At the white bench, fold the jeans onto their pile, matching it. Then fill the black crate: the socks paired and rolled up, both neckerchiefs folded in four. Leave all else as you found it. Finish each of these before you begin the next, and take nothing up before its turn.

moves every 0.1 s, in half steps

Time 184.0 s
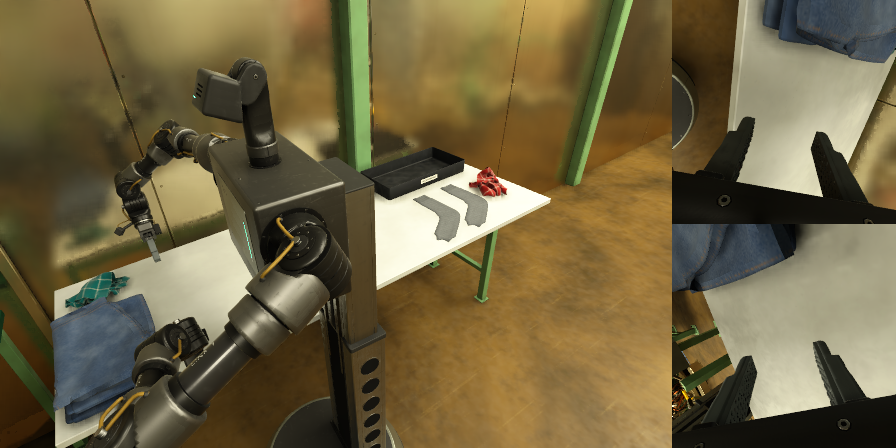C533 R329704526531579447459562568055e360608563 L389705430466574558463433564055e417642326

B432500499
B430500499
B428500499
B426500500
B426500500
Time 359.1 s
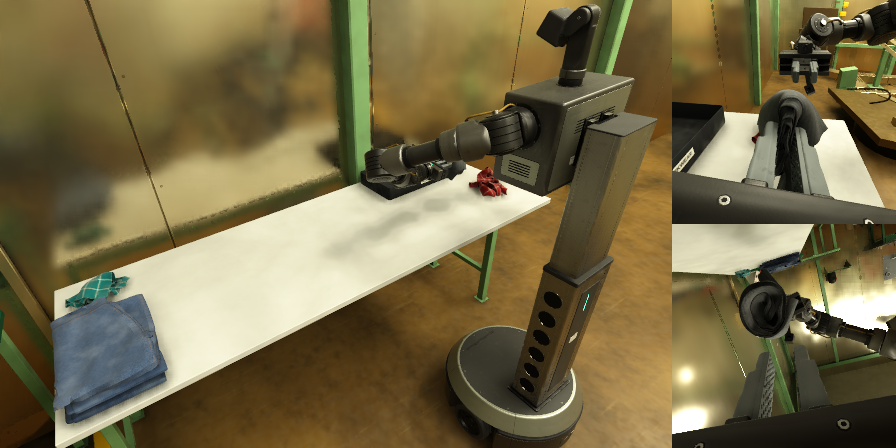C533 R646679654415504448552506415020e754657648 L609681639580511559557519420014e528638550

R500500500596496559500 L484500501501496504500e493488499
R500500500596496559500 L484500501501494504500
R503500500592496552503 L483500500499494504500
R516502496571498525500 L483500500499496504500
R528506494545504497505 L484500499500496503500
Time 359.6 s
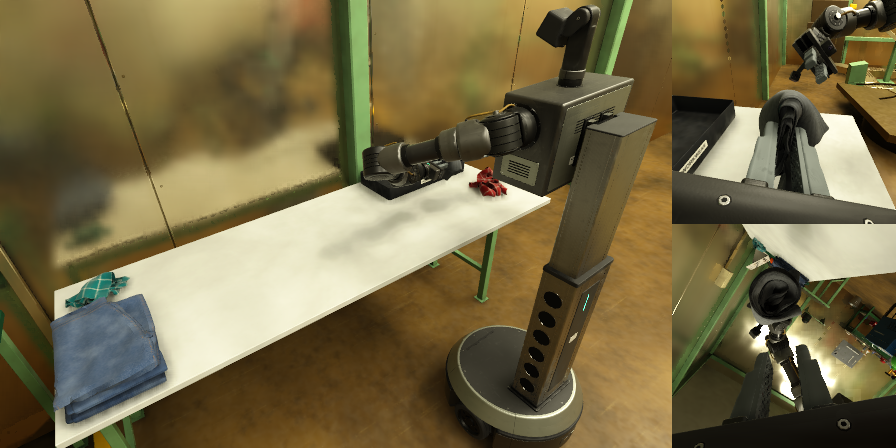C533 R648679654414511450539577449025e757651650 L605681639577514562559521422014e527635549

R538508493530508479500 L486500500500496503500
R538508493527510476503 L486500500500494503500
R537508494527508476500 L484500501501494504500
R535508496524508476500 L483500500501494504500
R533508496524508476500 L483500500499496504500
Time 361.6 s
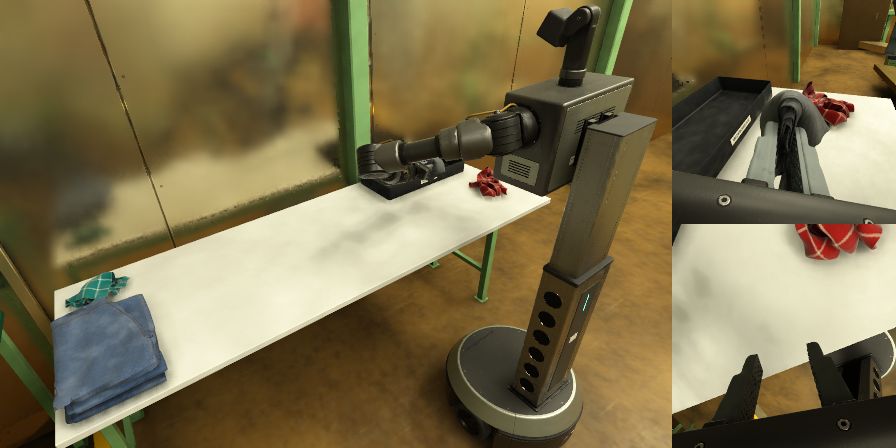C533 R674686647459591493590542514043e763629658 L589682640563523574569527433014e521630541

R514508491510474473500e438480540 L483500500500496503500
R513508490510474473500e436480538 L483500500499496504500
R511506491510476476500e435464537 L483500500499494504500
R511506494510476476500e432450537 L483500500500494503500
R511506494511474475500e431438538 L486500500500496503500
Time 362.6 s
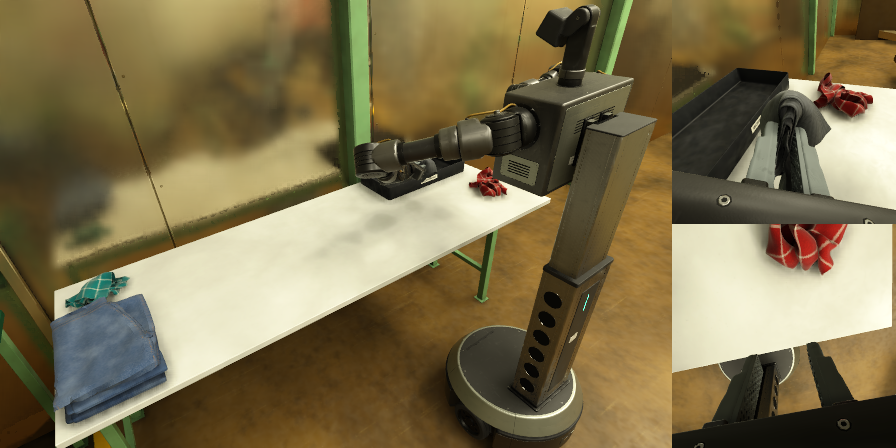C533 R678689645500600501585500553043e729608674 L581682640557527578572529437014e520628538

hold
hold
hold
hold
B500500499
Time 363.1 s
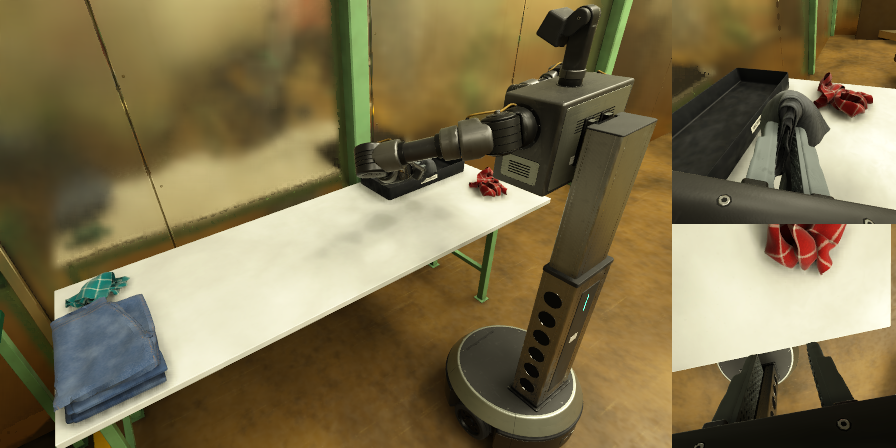C533 R678689645500600500585500553043e728608674 L581682640557527578572530437014e520628538

B500500493
B500500481
R503500500 B500500467
L506500503 B500500455
R504500501 B500500445
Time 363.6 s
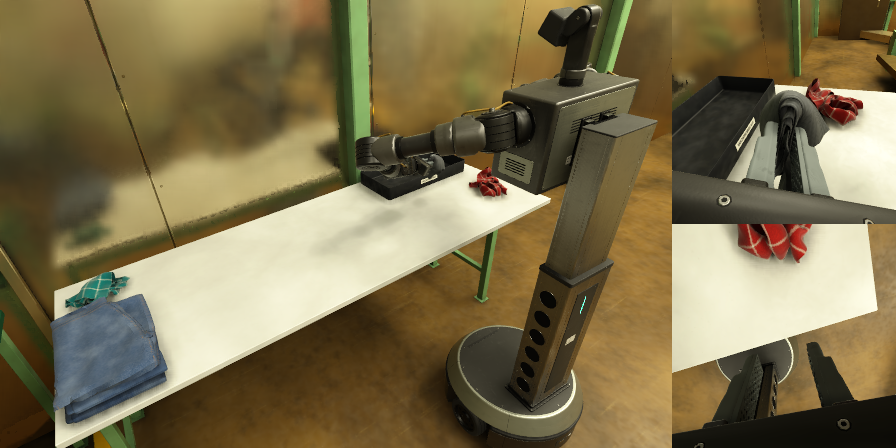C533 R691689643500600500590500543043e741608669 L594682650565527571565529430014e521628552

R503500500 B500500435
R503500500 L501498501 B500500430
B500500427
R501500499 B500500425
L501500499 B500500426
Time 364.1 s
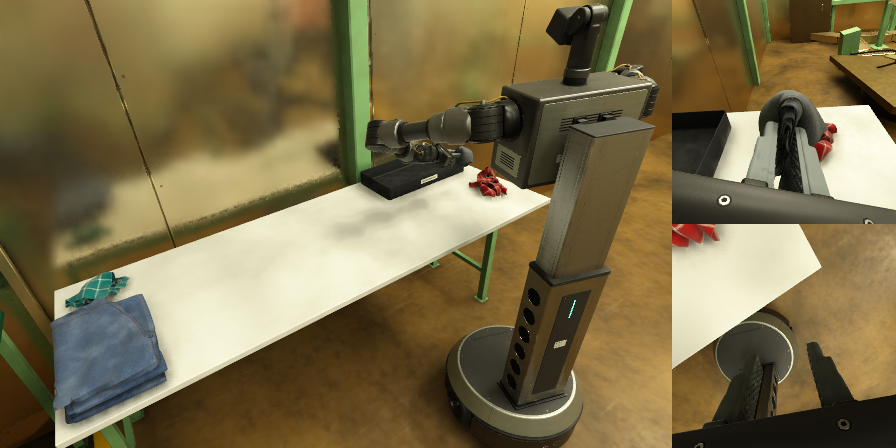C533 R721690634500600500599500517043e775608645 L630682666582527551543529415014e532628591

B500500431
B500500438
L496500499500502500500 B500500446
B500500457
B500500470
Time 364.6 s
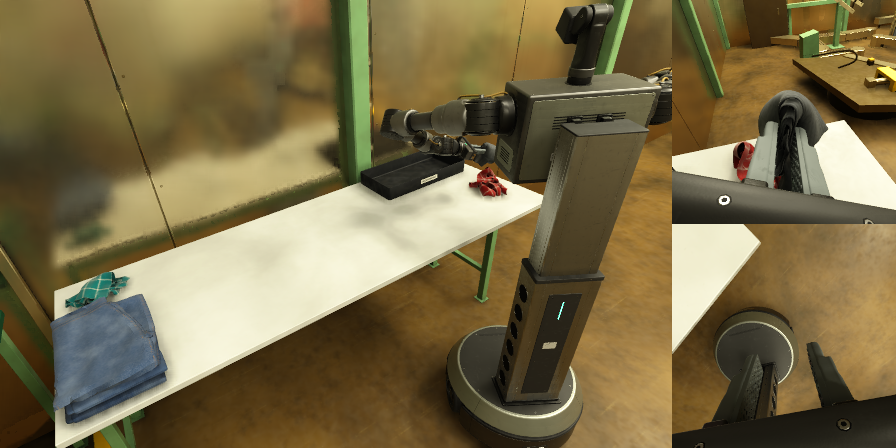C533 R741690621500600500600500497043e798608619 L658682671590527533525529408014e549628619

B500500483
R496498501 L496498499 B502500495
B511500503
R497500503 B524500507
B536500511
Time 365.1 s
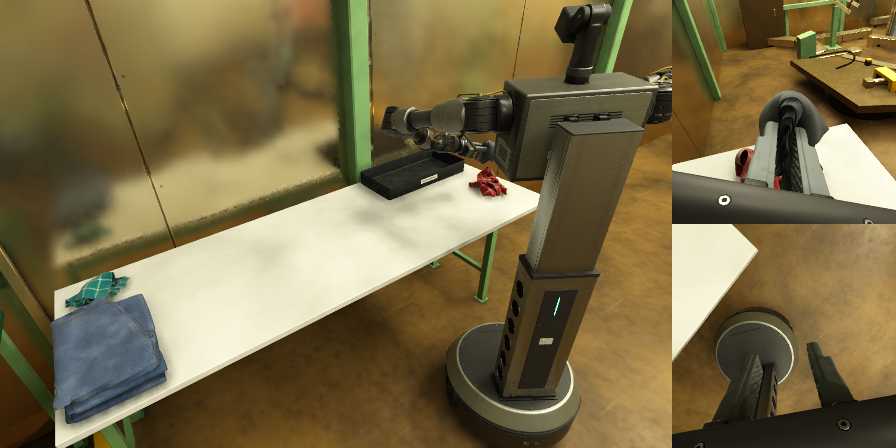C533 R742689626500600501600500496043e800608621 L658681677591527533524530408014e550628627

B547501514
B555501516
B561501516
B563501516
L499500499 B562501517
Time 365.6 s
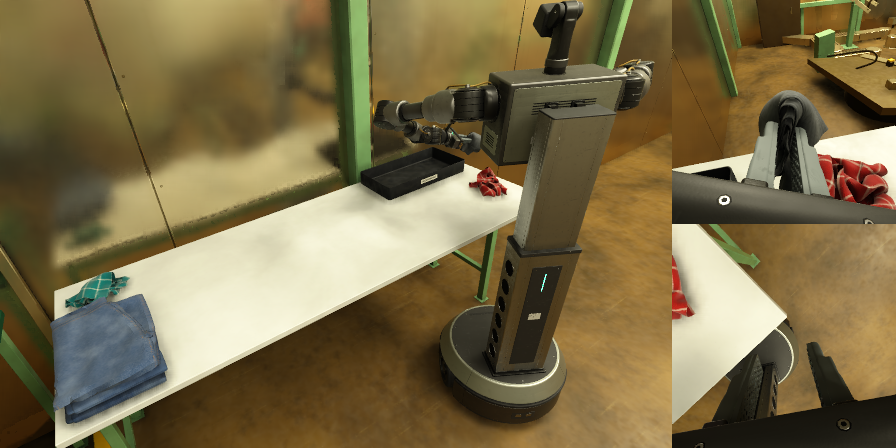C533 R736690663500600500600500502043e794608659 L649682709588527538530529409014e545628650

B558501515
B553501514
B543500511
L500496494501500501500 B532500508
B520500506
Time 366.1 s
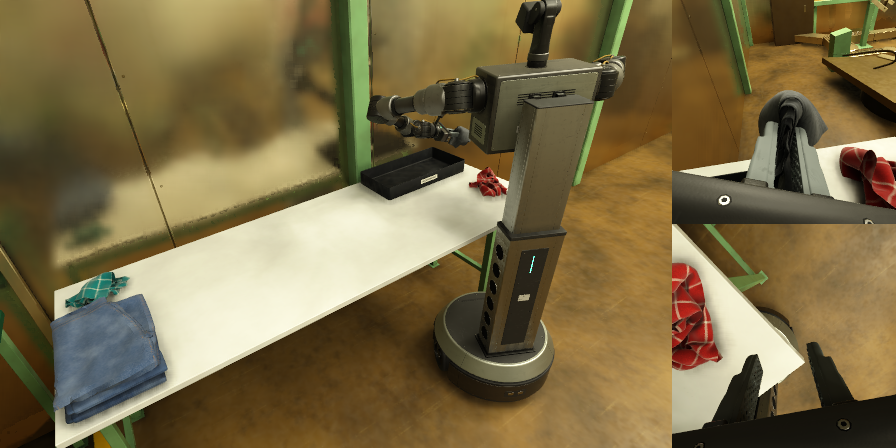C533 R730690690500600500600500506043e788608690 L642683732587528542534529410014e540628670

hold
hold
hold
hold
hold
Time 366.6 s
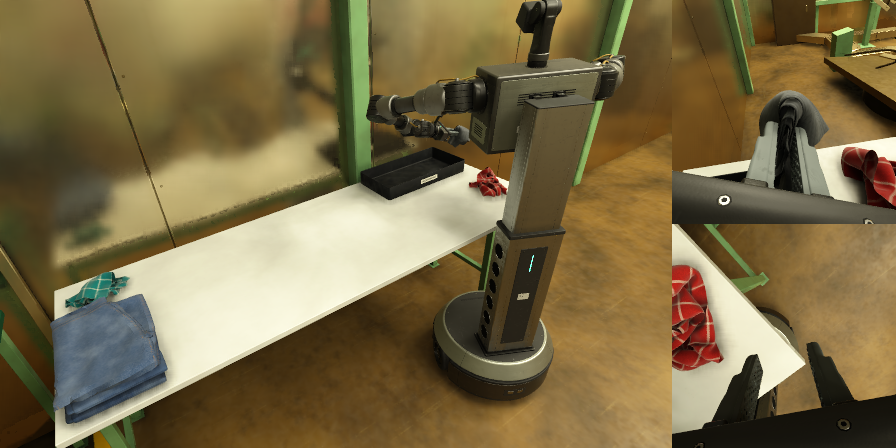C533 R730689690500600501600500507043e787608693 L641682732586528542534530411014e539628671

hold
hold
hold
hold
hold
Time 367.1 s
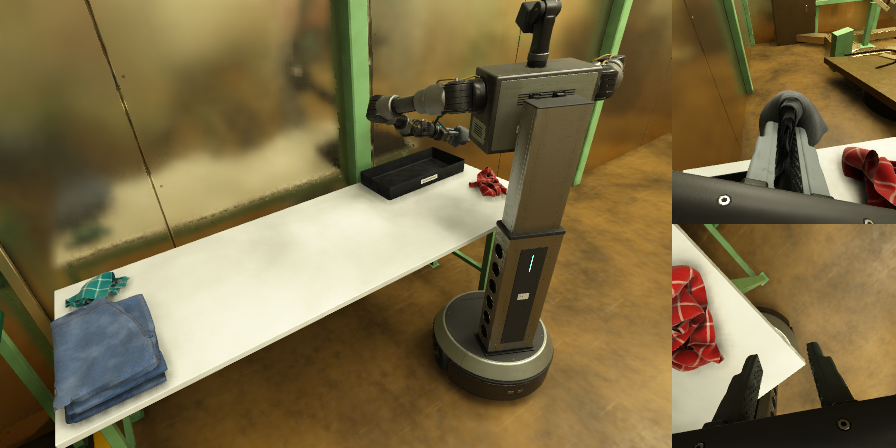C533 R730689690500600500600500507043e787608693 L641682732586528542534530411014e539628671

hold
L479524524494496500500
L456546547490492499500
L448562555487488499500
L453564552487488499500
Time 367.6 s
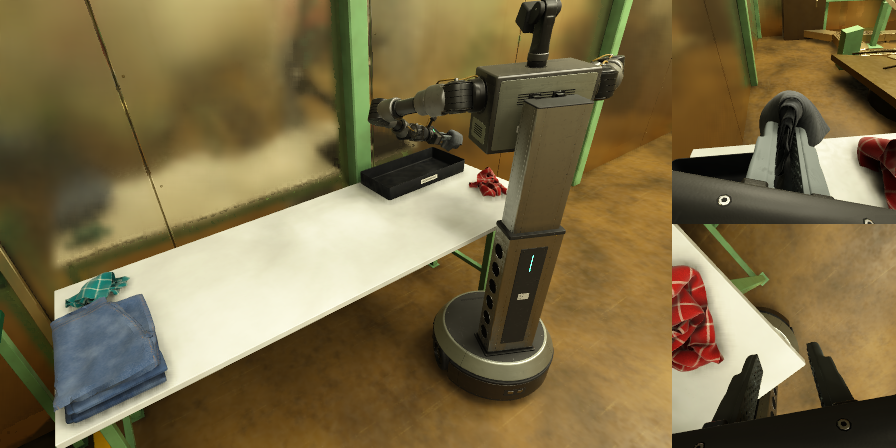C533 R730690690500600500600500507043e787608693 L635689739585530544538524411014e541631671

L462566544487488499500
L469568537487488499500
L479570527487488499500
L486574517489488500500
L496576510493492499500
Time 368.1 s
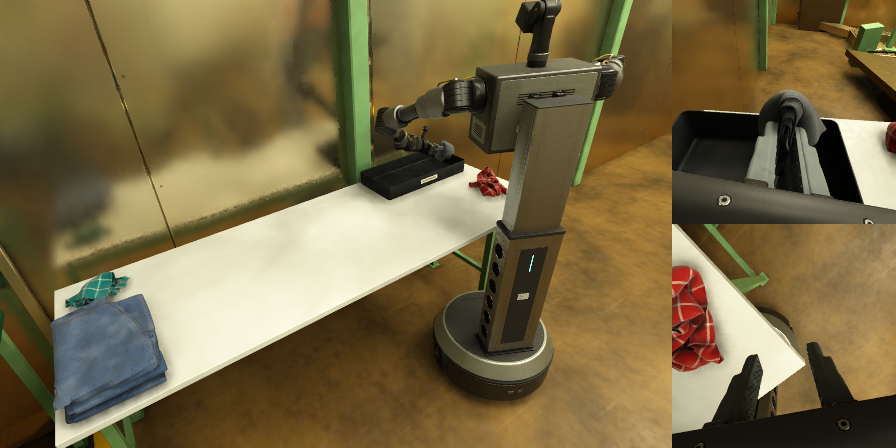C533 R730690690500600500600500507043e787608693 L628709748580534549548513413014e547642671

L503578508494494497500
L510580507
L510580507496498499500
L507560504
L504538501
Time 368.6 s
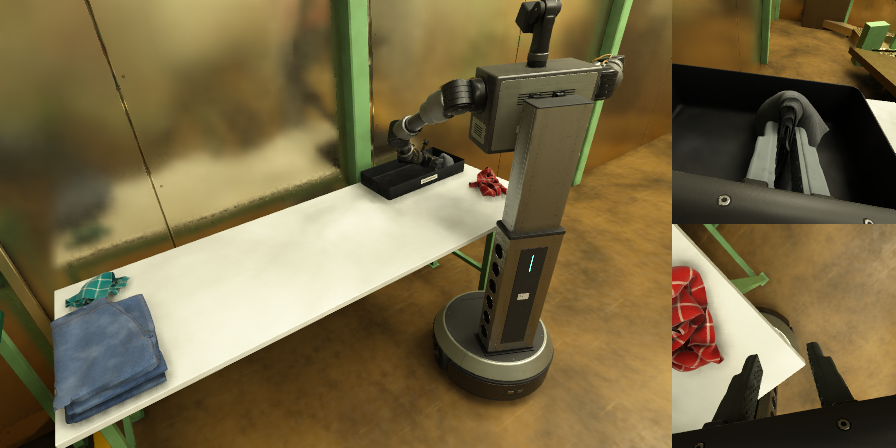C533 R730690690500600500600500507043e787608693 L629727750580534549549510413014e561656670

L501524499
L501522499
L501522499
L501520499
L501516499
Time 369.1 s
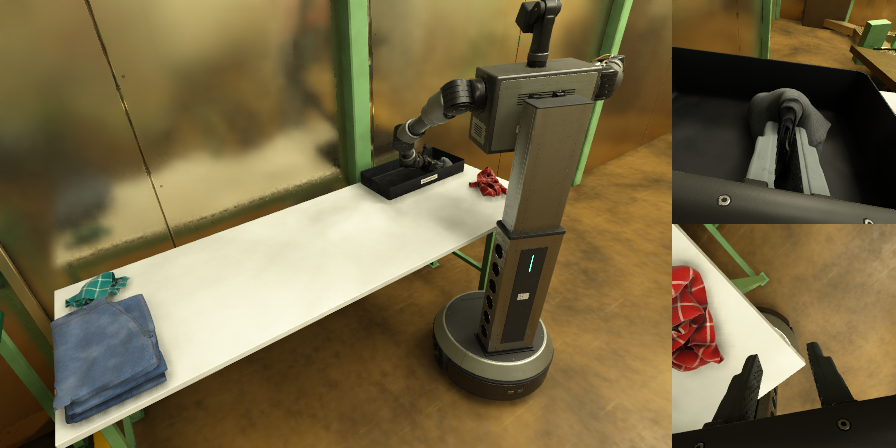C533 R730690690500600500600500507043e787608693 L630732749580534549549510414014e566661670

L501508499
hold
hold
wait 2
L500502500499500501512
hold
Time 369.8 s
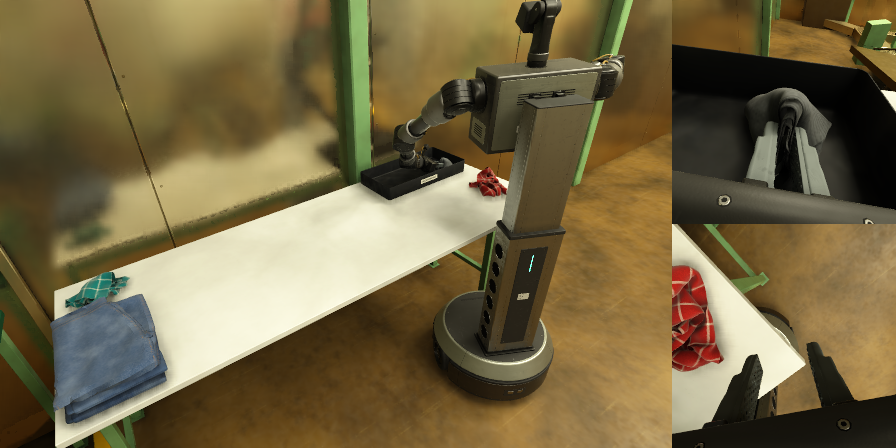C533 R730690690500600500600500507043e787608693 L630733749580534549549510414022e566661669

hold
hold
L500500500500500500516
hold
L500500500
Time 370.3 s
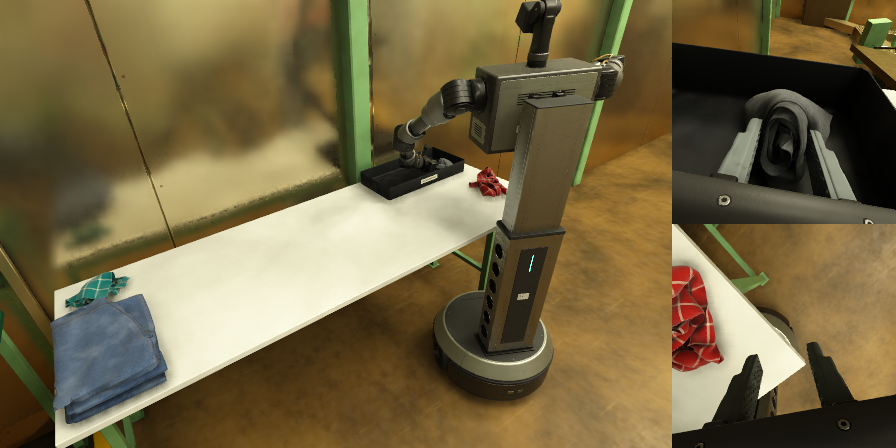C533 R730690690500600500600500507043e787608693 L630733749580534549549510414042e567661669

hold
L500500500500500500518
hold
hold
hold
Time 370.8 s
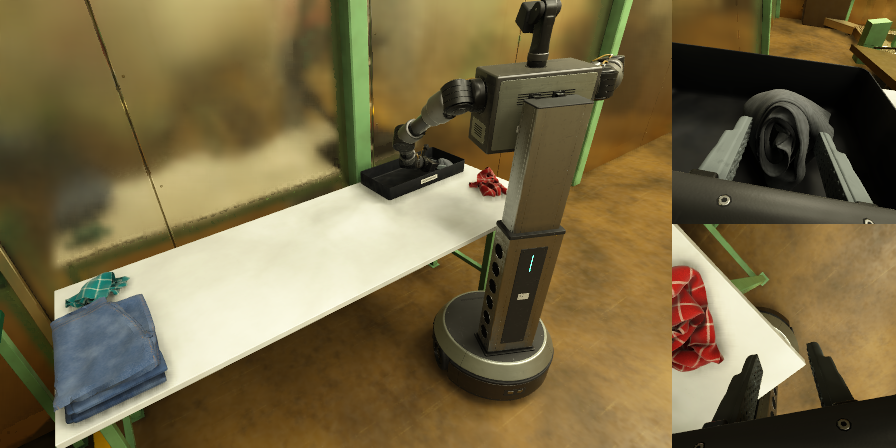C533 R730690690500600500600500507043e787608693 L630733749580534549549510414060e567661669

L500500500500498500520
hold
L500500500500500500500
hold
L494496497500500500508
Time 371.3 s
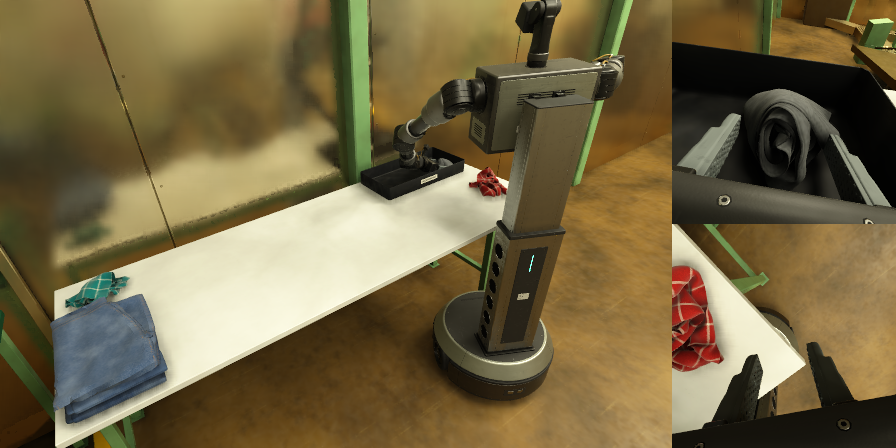C533 R730690690500600500600500507043e787608693 L630733749580534550550510414080e567662669

L486492492
L475488483
L467486479
L458484475
L452480469
